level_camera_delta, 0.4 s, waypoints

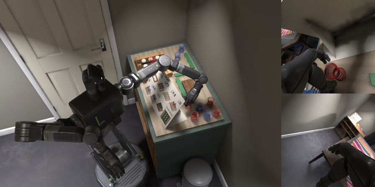R -216 1143 446, 0 100 0, 68 0 -73, 96, tips 15 -12 123, 21 106 124, 4 106 125, -13 107 122, -28 104 102. L 259 1509 1073, 0 100 0, 73 0 69, 61, tips 15 -9 124, 24 -85 126, 6 -85 125, -10 -40 66, -21 -39 60. Base. Camera 1607, -6 79 61, 100 8 0

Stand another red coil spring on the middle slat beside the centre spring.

R500500500500500500500 L500515500500500500501t500500500i500499500m500500500r500499499l500500500 B500500500
